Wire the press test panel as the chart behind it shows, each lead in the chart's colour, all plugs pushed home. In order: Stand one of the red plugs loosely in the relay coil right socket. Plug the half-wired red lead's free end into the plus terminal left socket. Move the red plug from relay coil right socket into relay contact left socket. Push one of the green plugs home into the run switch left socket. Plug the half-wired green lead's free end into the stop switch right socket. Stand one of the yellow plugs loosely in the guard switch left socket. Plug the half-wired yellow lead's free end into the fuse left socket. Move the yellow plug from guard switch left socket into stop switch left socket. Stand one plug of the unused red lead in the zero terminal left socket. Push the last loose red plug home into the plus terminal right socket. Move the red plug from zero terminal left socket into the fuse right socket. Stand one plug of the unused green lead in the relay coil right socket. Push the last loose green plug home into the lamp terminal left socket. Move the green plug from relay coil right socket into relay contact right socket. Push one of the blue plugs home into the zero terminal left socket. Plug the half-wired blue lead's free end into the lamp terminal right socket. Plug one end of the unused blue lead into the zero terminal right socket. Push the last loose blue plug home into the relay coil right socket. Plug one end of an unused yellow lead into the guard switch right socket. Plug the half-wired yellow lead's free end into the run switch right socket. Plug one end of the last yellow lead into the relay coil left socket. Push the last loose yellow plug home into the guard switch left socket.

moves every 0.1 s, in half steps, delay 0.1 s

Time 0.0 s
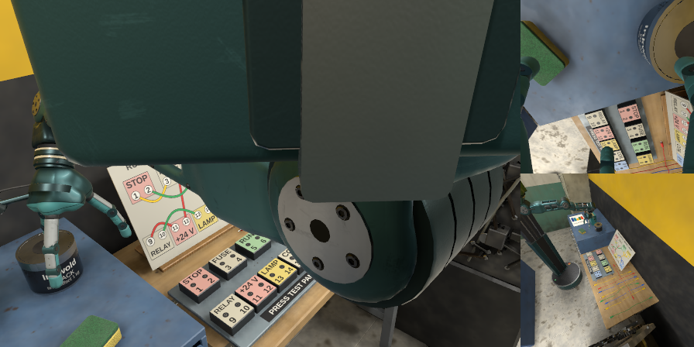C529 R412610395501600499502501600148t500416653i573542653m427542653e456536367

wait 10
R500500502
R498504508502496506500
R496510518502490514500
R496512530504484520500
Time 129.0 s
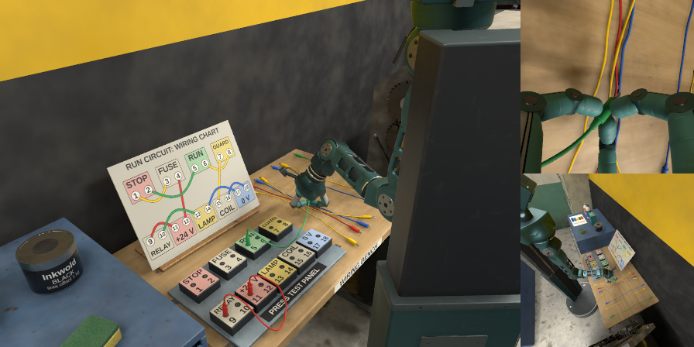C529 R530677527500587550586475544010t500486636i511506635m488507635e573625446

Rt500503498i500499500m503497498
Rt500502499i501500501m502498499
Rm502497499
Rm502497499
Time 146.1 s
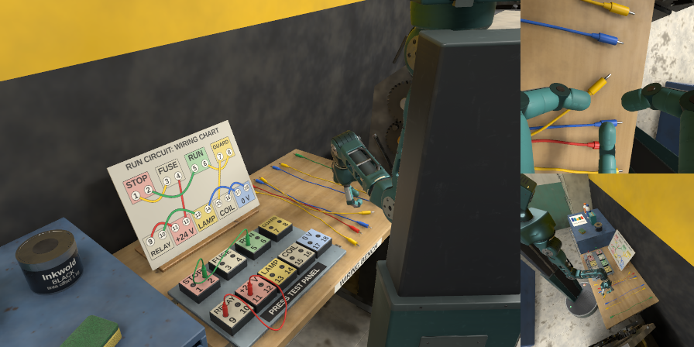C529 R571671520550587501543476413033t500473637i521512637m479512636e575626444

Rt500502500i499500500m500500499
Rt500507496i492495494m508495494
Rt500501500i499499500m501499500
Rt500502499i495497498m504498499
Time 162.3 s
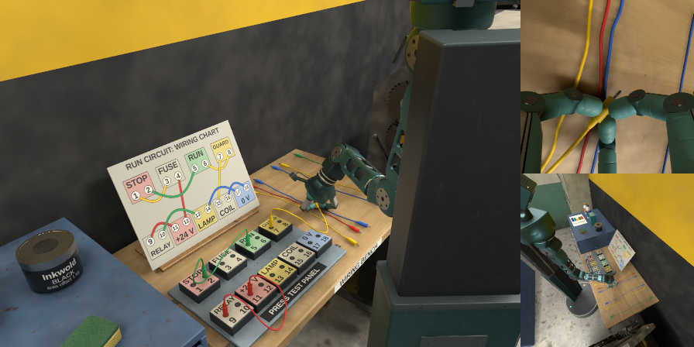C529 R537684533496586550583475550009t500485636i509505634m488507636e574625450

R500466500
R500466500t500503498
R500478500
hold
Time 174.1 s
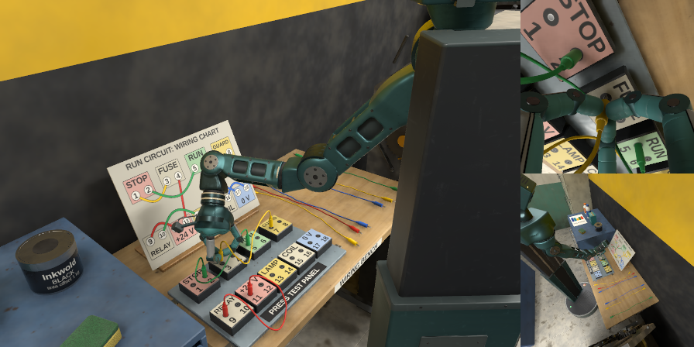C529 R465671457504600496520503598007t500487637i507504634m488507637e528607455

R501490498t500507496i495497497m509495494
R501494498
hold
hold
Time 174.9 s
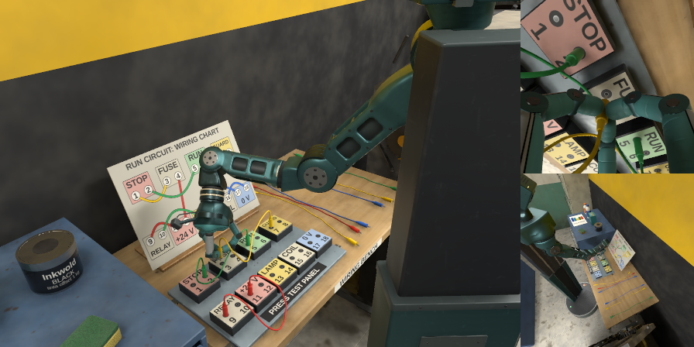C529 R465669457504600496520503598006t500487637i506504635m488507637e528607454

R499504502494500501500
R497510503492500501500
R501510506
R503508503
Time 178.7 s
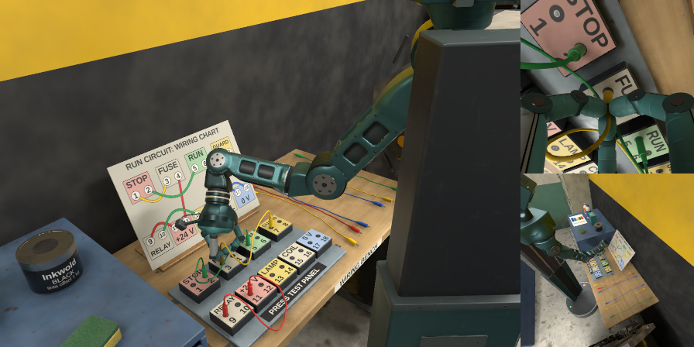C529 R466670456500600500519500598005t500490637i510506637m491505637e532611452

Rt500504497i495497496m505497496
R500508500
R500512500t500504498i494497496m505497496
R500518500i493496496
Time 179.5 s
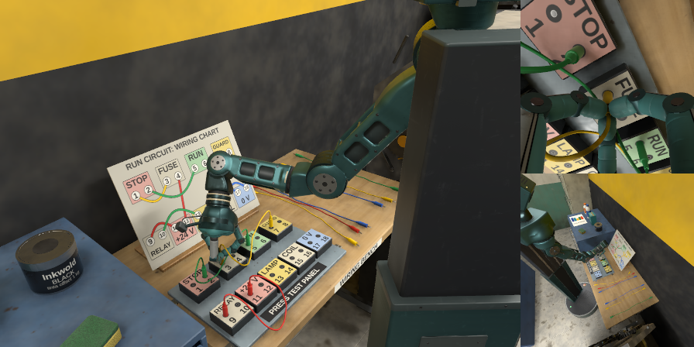C529 R466672456499600500519500598004t500490635i510506635m492505635e532611453

Ri490494494m509495494
hold
Rt500508496i489493493m510494493
R500522500
R500512500t500503498i494497496m505497496
R500500500500500500500t500492501i504502500m494503500
R500496500t500485502i511507501m487508501
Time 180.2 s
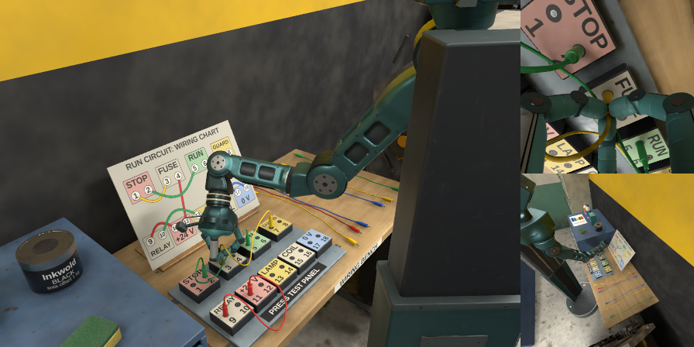C529 R466672456499600500519500598005t500489635i510506635m492505635e532611452

R499488502t500484503i513508502m485508502
R502468501t500491501m490506502
R503444500499504502500i504502501m496502501
R503420503500520500500t500500499i501500500
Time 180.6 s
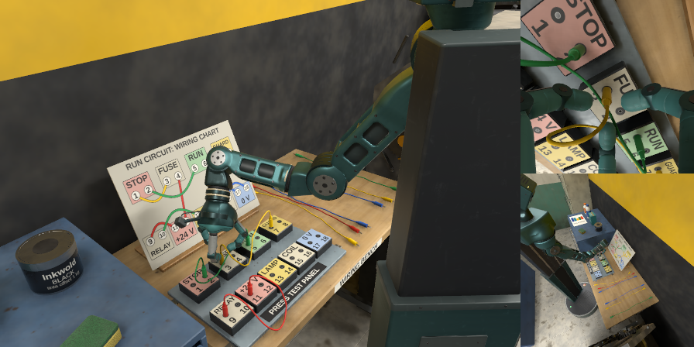C529 R466665457498600500520501598034t500474637i522513637m478513637e533611452

R508406509500538500500
R533418538498558499500
R563444568498572499500
R579470586498576499500
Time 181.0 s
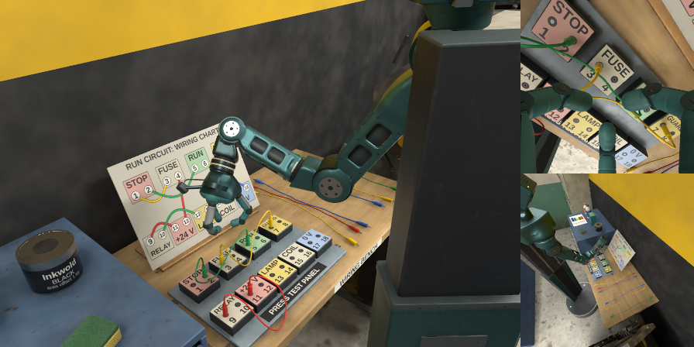C529 R473648465498600500558501582034t500475636i522513637m478513637e540615454

R586490591498576499500
R586500594500576497500
R581506590500574497500
R572520580501570498500
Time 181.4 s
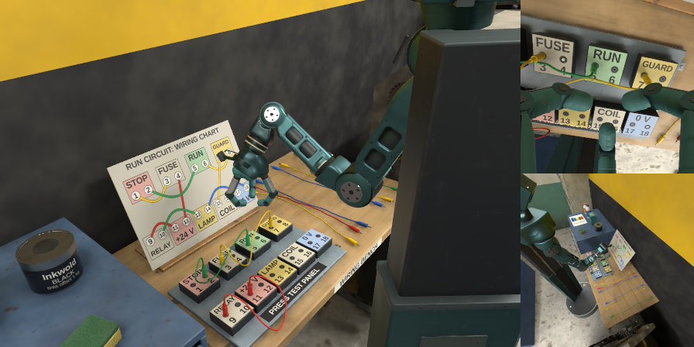C529 R491646485499600499593501537034t500475636i522513637m478513637e554620456

R559534564501562498500
R535544536501548498500
R511548512501534498500
R500530500501518498500
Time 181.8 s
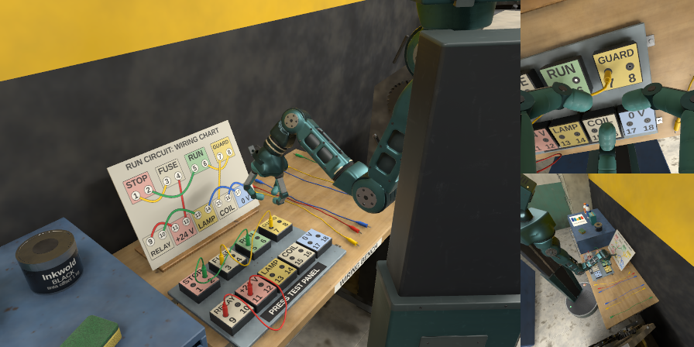C529 R499655494499600499600501500034t500475636i522513637m478513637e562623452

R498510499
hold
hold
hold
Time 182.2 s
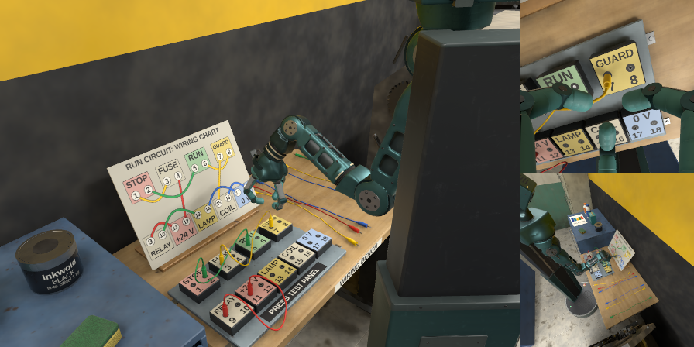C529 R499656494500600500600500497034t500475636i522513637m478513637e562623452

hold
R498516499500480500500
R498532499501460498500
R499538502501454498500
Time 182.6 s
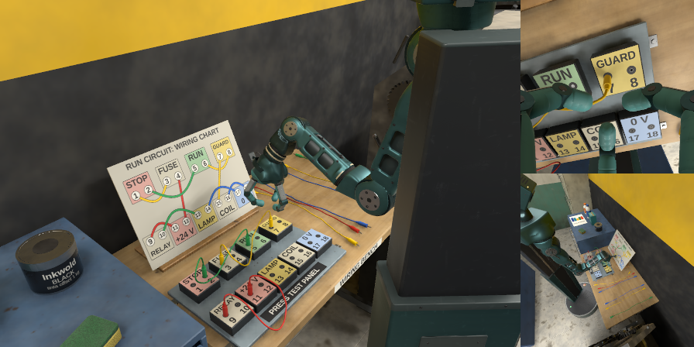C529 R499660494500600500599500512034t500475636i522513637m478513637e562623452

R499538502500454500500
R500538500500454500500
R500538500500458500500t500503500i497498500m503498500
R500536500500474500500t500505500i495497500m505497500
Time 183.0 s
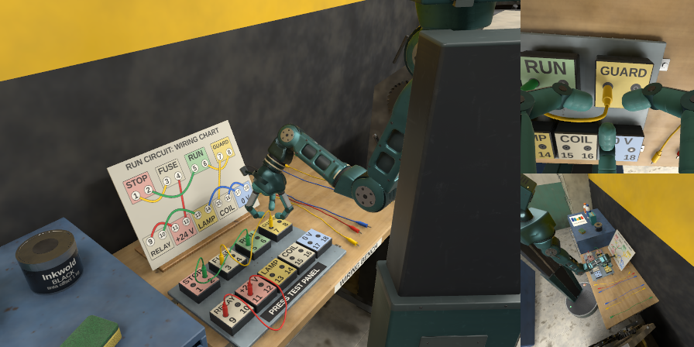C529 R499668494500600501589499545033t500475636i521512637m479512637e560622455

R500532500t500505500
R500522500t500504500i495497499m505497499
R500510500i495497500m505497500
Rt500503500
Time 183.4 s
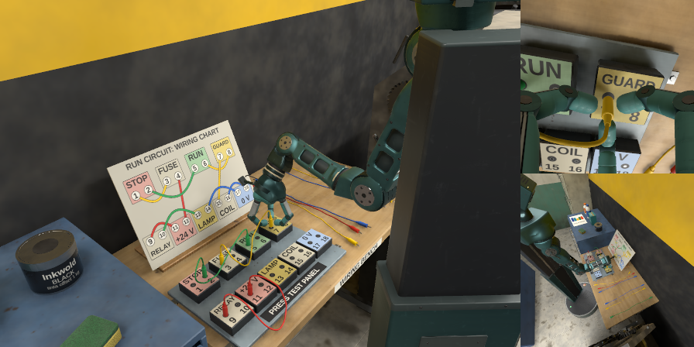C529 R499673494500600501588499548021t500481636i516509636m484509636e560622455

Rt500503500i496498500m504498500
Rt500504500i495497500m505497500
Rt500504500i495497500
Rt500504500i498499500m505497500
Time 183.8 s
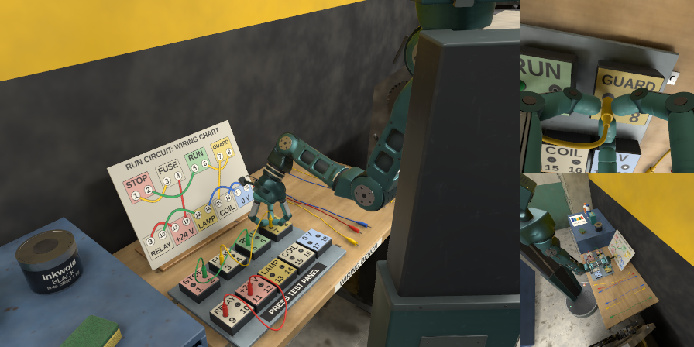C529 R499673494500600501588499548011t500485636i511507637m489506637e560622455

Rt500504500i500500499m500500499
Rt500504497i493496494m507496494
Rt500512490i480489483m518489483
Rt500519482i472484470m527484470
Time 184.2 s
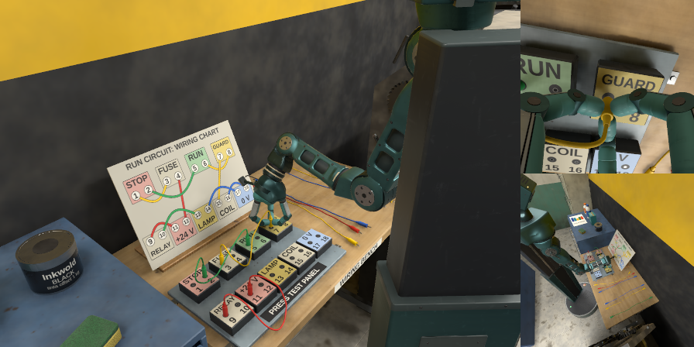C529 R499673494500600501588499548007t500488636i510506636m490506636e560622455

Rt500521480i471483466m529484466
R498494499t500520481
R498488499
R498484499
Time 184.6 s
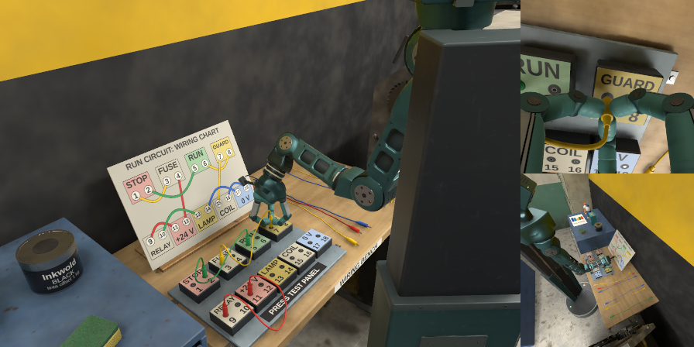C529 R499673494500600501588499548007t500489635i510506636m490506636e560622455

R498482499
R501482498
R500480500
R502488501
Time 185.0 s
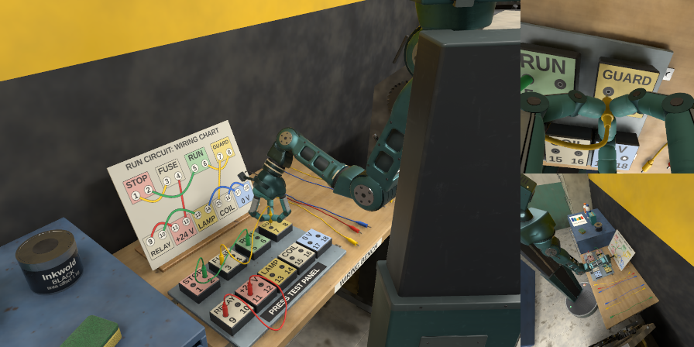C529 R499669494500600501588500548007t500489635i510506637m490506636e560622455

hold
R500500500
hold
R500496500
R500476500
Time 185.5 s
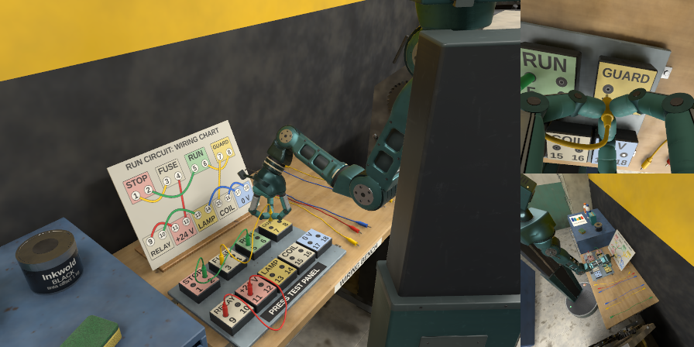C529 R499668494500600501588499548007t500489635i510506637m490506636e560622455

R498454499
R491432495
R480422489
R454436475
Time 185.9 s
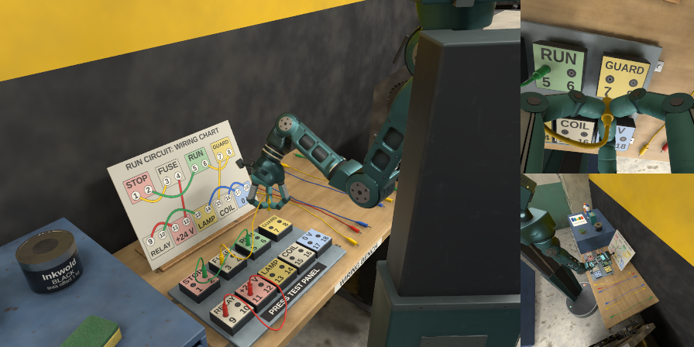C529 R497654493500600501588500548007t500489635i510506637m490506636e556620458

R428460459
R411480450
R407494449
R407500449499500502500t500520482i470484466m530484466
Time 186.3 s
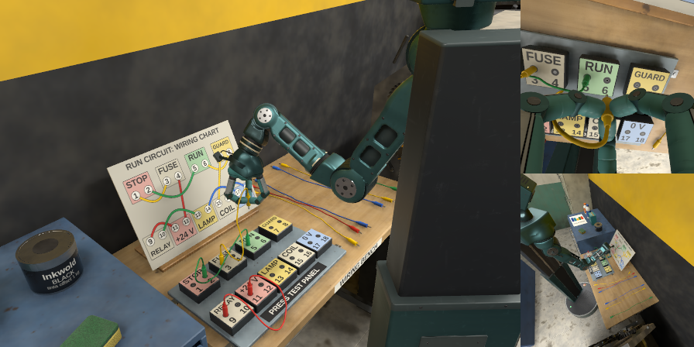C529 R479649482501600501588499548007t500489635i510506637m490506636e545617458

R410500449i470484466m530485466
R413500449i470484465m530485466
R415500443i470484465m530485465
R429498429i470484465m530485465
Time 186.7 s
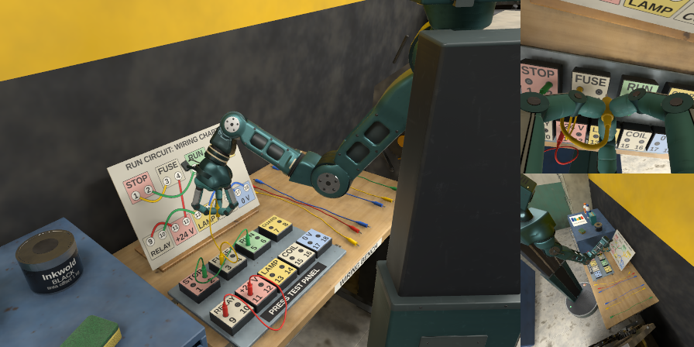C529 R460649470501600500588499548006t500489635i510506637m490506637e533611455

R446498414i470484465m530485465
R465500404i470484465m530485465
R481502401i470484465m530485465
R488518405499500502500i470484465m530485465
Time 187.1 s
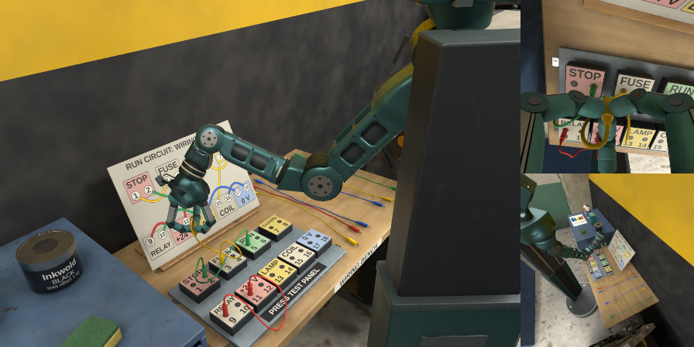C529 R451649450500600500588499548006t500489635i510506637m490506637e528610446

R491538417i470484465m530485465
R495564447i470484465m530485465
R498580477i470484465m530485465
R499574494t500522480i470482464m530483465
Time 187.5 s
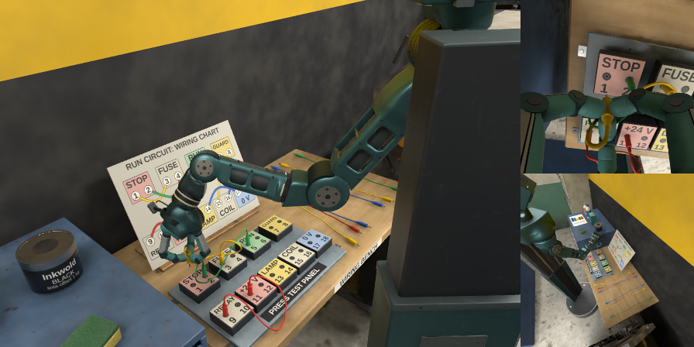C529 R450662437500600500588500548006t500489635i510506637m490506637e530611441

R500554500
R500528503
R502508501
hold
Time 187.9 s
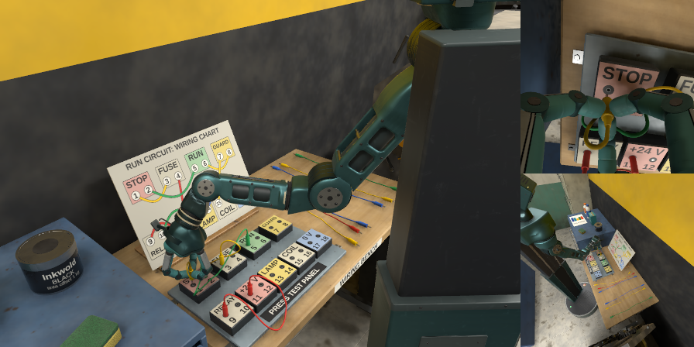C529 R450669437500600500588500548006t500489635i510506637m490506637e531612441

hold
hold
R510502498
R518506494
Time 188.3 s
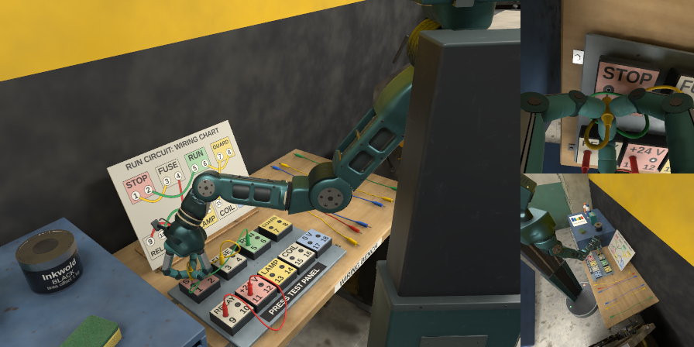C529 R450669437500600500588500548006t500489635i510506637m490506637e531612441

R514510493
R503510497
R492508506
R484502513
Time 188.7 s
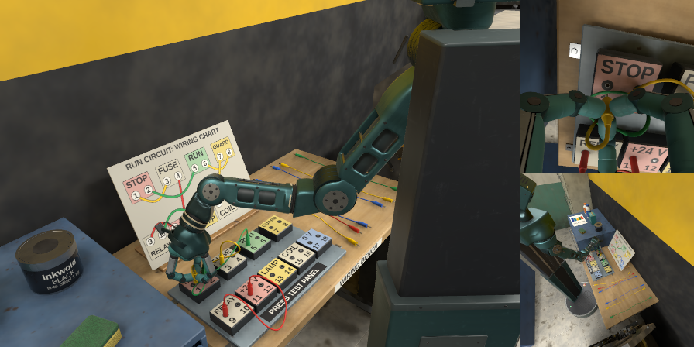C529 R451671437500600500588500548006t500489635i510506637m490506637e533613440

R480500515
R482500516
R482498516
R482500516
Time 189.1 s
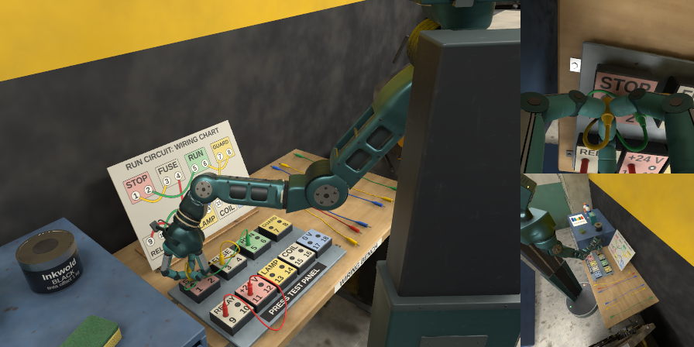C529 R447671440500600500588500548006t500489635i510506637m490506637e528610442

R480500515
R484498513
R493494505
R505492497
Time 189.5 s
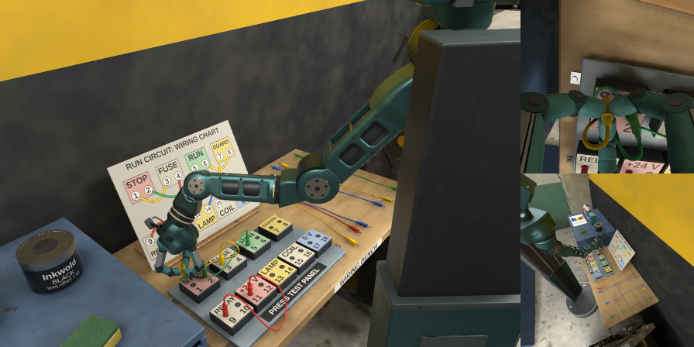C529 R444671442500600500588500548006t500489635i510506637m490506637e525607443

R519490487
R527490480
R524494481
R519498487
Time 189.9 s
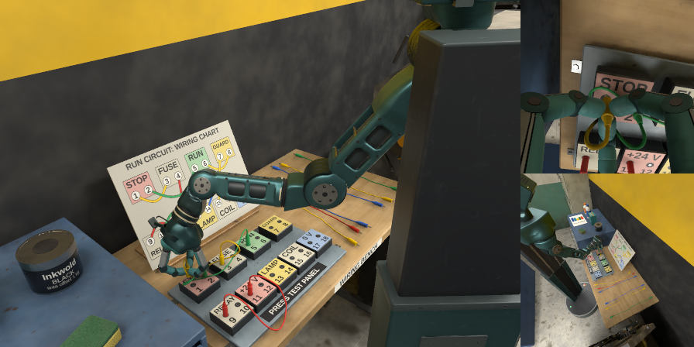C529 R448669439500600500588500548006t500489635i510506637m490506637e530611441

R511500493
hold
hold
R507504495
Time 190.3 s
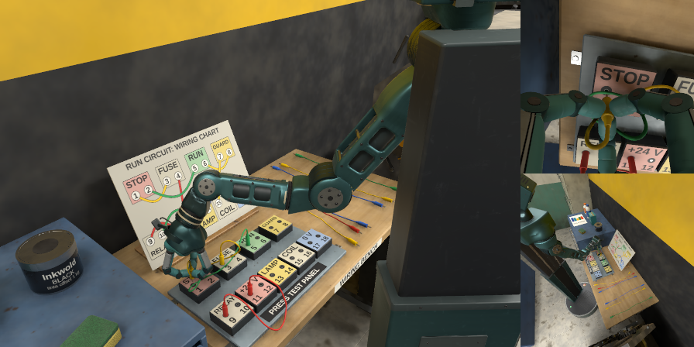C529 R450669438500600500588500548006t500489635i510506637m490506637e531612441

R515508489
R513510490
R503512497
R489508507
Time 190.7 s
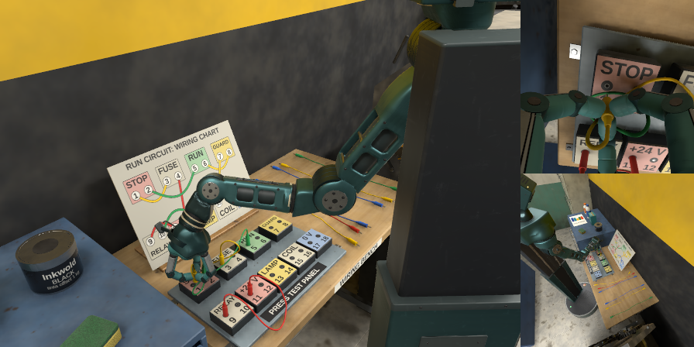C529 R452671437500600500588500548006t500489635i510506637m490506637e533613440

R480504515
R475502518
R475500518
R475500521
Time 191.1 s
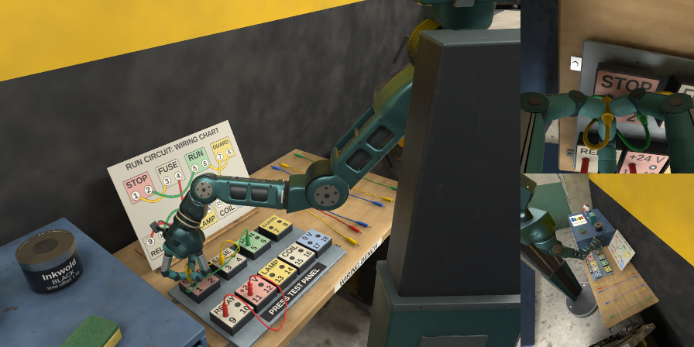C529 R447672440500600500588500548006t500489635i510506637m490506637e528610442

R475500521
R475500518
R477498515
R491494508
